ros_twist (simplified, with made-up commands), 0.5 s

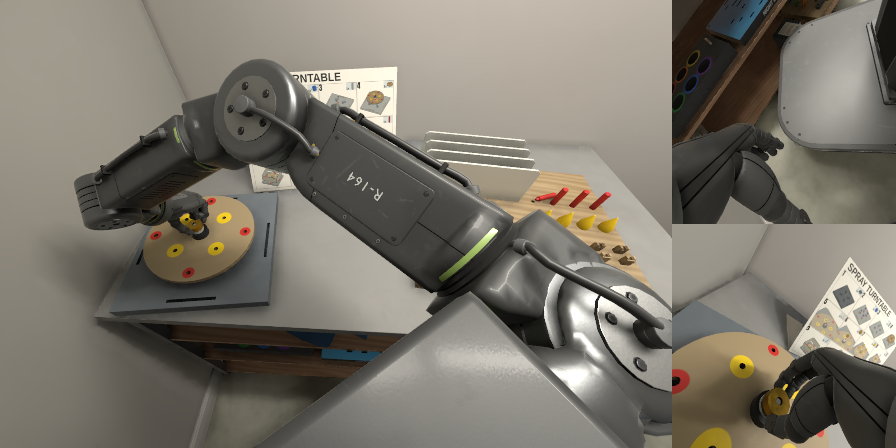R 584 31 919, 0 -1 -100, 66 -75 1, 26, tips 12 19 104, 20 58 106, 4 57 105, -9 36 47, -18 35 42. L 110 258 431, -30 35 -89, -57 68 46, 81, tips 13 10 103, 18 -89 104, 3 -90 105, -11 -90 102, -24 -88 86. Base. Head -32 52. Camera 116 -38 1376, 52 -33 -79, -53 -85 0

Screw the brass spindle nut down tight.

right_twist: {linear: {x: -0.001, y: 0.001, z: 0.000}, angular: {x: 0.00, y: 0.01, z: 1.83}}
right_gripper: {position: 0.036}
right_thumb: {thumb_x: 0.001, thumb_y: -0.007, thumb_z: 0.000}
right_index: {index_x: 0.000, index_y: 0.009, index_z: 0.000}
right_middle: {middle_x: 0.001, middle_y: 0.013, middle_z: 0.000}
right_ring: {ring_x: 0.001, ring_y: -0.003, ring_z: 0.011}
right_little: {little_x: 0.000, little_y: -0.002, little_z: 0.009}
left_twist: {linear: {x: 0.000, y: 0.000, z: 0.000}, angular: {x: 0.00, y: 0.00, z: 0.00}}
left_gripper: {position: 0.081}
left_thumb: {thumb_x: 0.000, thumb_y: 0.000, thumb_z: 0.000}
left_index: {index_x: 0.000, index_y: 0.000, index_z: 0.000}
left_middle: {middle_x: 0.000, middle_y: 0.000, middle_z: 0.000}
left_ring: {ring_x: 0.000, ring_y: 0.000, ring_z: 0.000}
left_little: {little_x: 0.000, little_y: 0.000, little_z: 0.000}
cmd_vel: {linear: {x: 0.000, y: 0.000}, angular: {z: 0.000}}
head: {pan: 0.00, tilt: 0.00}
